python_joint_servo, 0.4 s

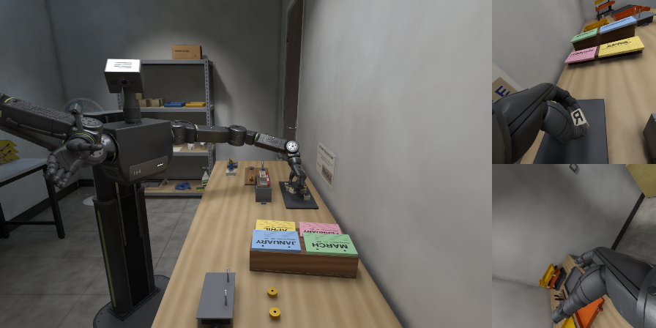R joints 20 128 -10 142 -138 77 35, 437 -428 408, 99 -15 2, -13 -92 -38, 81, tips 13 -10 103, 18 89 104, 3 90 105, -11 90 102, -24 88 86. L joints 81 58 -95 44 136 -64 -49, 584 447 72, -14 -27 -95, -89 46 0, 27, tips 13 -19 104, 20 -58 105, 5 -59 105, -8 -35 48, -18 -35 44. Torso joints 687. Base. Camera 1015 -708 566, -49 82 -29, 86 52 0
right.servo_j([0.352, 2.229, -0.168, 2.480, -2.406, 1.336, 0.614])
right.gripper.move(0.081)
right.move_thumb(0.013, -0.010, 0.103)
right.move_index(0.018, 0.089, 0.104)
right.move_middle(0.003, 0.090, 0.105)
right.move_ring(-0.011, 0.090, 0.102)
right.move_little(-0.024, 0.088, 0.086)
left.servo_j([1.413, 1.007, -1.650, 0.774, 2.370, -1.110, -0.858])
left.gripper.move(0.027)
left.move_thumb(0.013, -0.019, 0.104)
left.move_index(0.020, -0.058, 0.105)
left.move_middle(0.005, -0.059, 0.105)
left.move_ring(-0.008, -0.035, 0.048)
left.move_little(-0.018, -0.035, 0.044)
torso.move(0.687)
base.move(0.000, 0.000, 0.000)

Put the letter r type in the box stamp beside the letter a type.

right.servo_j([0.356, 2.229, -0.170, 2.482, -2.406, 1.335, 0.614])
left.servo_j([1.504, 1.119, -1.665, 0.975, 2.287, -1.060, -0.694])
left.gripper.move(0.011)
left.move_thumb(0.013, -0.028, 0.103)
left.move_index(0.020, -0.052, 0.104)
left.move_middle(0.005, -0.055, 0.104)
left.move_ring(-0.009, -0.036, 0.047)
left.move_little(-0.018, -0.034, 0.043)
